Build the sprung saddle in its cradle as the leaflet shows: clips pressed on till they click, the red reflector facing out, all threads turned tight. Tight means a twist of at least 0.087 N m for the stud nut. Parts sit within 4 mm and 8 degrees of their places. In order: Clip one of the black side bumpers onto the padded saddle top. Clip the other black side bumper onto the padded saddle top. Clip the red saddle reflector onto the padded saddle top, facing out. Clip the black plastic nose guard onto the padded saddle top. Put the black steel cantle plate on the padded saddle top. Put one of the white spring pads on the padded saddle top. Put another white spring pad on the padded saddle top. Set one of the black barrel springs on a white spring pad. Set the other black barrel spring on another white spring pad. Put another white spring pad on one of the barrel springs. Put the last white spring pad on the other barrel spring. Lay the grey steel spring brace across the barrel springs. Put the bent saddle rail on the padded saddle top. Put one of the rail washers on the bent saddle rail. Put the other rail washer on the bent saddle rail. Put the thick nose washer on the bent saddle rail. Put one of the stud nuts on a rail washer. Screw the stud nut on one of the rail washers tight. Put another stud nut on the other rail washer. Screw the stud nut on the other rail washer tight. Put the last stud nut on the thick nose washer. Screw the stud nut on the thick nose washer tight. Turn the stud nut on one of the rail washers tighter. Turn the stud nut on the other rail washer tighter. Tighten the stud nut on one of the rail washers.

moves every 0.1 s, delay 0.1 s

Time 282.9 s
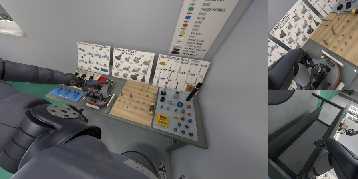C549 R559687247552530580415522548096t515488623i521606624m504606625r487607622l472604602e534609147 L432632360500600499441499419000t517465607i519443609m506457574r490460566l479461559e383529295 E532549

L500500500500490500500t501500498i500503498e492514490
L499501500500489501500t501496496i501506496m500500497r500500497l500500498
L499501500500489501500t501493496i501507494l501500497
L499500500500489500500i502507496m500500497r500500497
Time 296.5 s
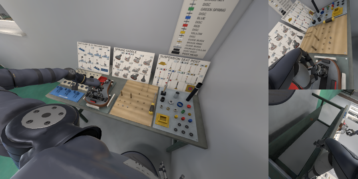C549 R559687247552530580415522547096t515488623i521606624m504606625r487607622l472604602e535609147 L433632360500600500405500470000t517464606i519444608m507455563r490458556l478458551e378545293 E532549

L501501498500557500500
L501501497500557500500
L501501497500556501500
L500501497499544501500
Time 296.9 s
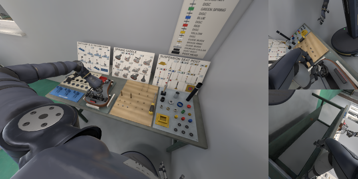C549 R559687247552530580415522547096t515488623i521606624m504606625r487607622l472604602e534609146 L434632359501600501414500551000t517464606i519444608m507455563r490458556l478458551e385552307 E532549

L499501498499523501500
hold
hold
L500499499500500500500t502492496r500499499
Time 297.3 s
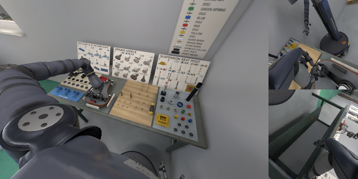C549 R559687247552530580415522547096t515488623i521606624m504606625r487607622l472604602e534609147 L434632359501600499433501574000t517465606i519444608m507455563r490458556l478458551e390556315 E532549

hold
hold
L499500499
L500499499500500500500
hold
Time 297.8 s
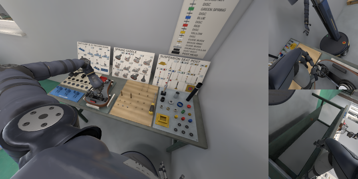C549 R559687247552530580415522548096t515488623i521606624m504606625r487607622l472604602e534609147 L434632359501600499434502575000t517465606i519445608m507455563r490457555l478458551e390556315 E532549

hold
hold
hold
L499500498501499501500t501496498i500503499
L498501498501496502500t500499500i500500501
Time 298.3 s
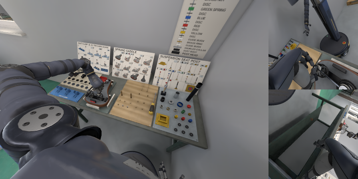C549 R559687247552530580415522547096t515488623i521606624m504606625r487607622l472604602e534609147 L434632359501600499434501575000t517465607i519445608m507455563r490457555l478458551e390556315 E532549

L498500499501477502500t500502500i500498500
L498500500501456501500t500503500i499497499
L498499500500445500500i499496500m500500501r500500501
L498499501500442500500t500501500i499496500m500501505r500501502l500501501
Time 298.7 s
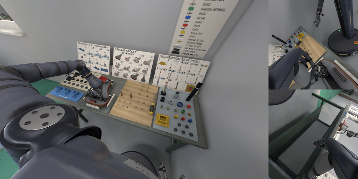C549 R559687247552530580415522547096t515488623i521606624m504606625r487607622l472604602e535609147 L434632359500600499405500532004t517467607i518442607m507455563r490457556l478458551e384551306 E532549

L498499502501440500500t501499500m500502507r500502506l501502505
L498499502501442500500m500502508r500501504l500502504e487479465
L498499501501456500500m500500506r500501506l501502506
L499499500501471500500r500501505
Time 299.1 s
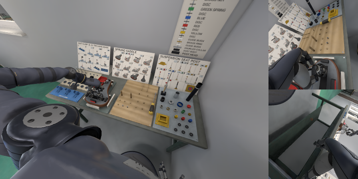C549 R559687247552530580415522548096t515488623i521606624m504606625r487607622l472604602e534609147 L433632360499600499408499461003t518467607i518439608m507457571r490459560l478460555e379545294 E532549

L499500501501479500500r500501505l501500504
L500500501501481500500m499500502r500500502l500500502
L499499501501481500500r500500501
L499499500501481500500t500497500i501503500l500500501
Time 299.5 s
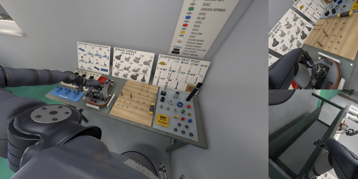C549 R559687247552530580415522548096t515488623i521606624m504606625r487607622l472604602e534609147 L432632360499600500427499431004t518467607i518439608m506457574r490460565l479461559e380536292 E532549

L500500500500484500500t500496500i501505500e509478510
L502500499500487499500t500496500
L501500500500488499500i500505500
L500500499500488500500t500501499i500501499
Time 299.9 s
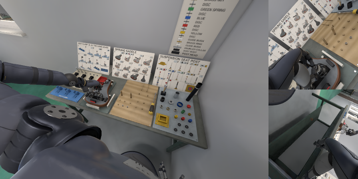C549 R559687247552530580415522548096t515488623i521606624m504606625r487607622l472604602e534609147 L432632359500600500441500419000t517464607i519442608m506457574r490460566l479461560e382530294 E532549

L499500500500488500500t501498497i501504497m500500498r500500499l500500498
L499501500500488500500t501495496i501507496m500500497r500500497
L500501500500489500500i501507496l501500497
L500500500500489500500t501493497i501508496m500500497r500500497l501499497
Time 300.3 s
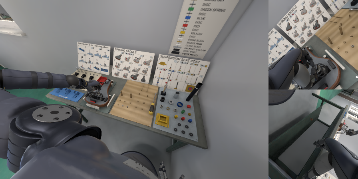C549 R559687247552530580415522548096t515488623i521606624m504606625r487607622l472604602e534609147 L432633360500600500456500410000t517464606i519443608m506457572r491460564l479461558e379536290 E532549

L499501500500488500500m500500497r500500497
L499501500500491500500m500500497l500500498
L500501500500495501500m500500497r499500497l500500498
L500501500500501501500
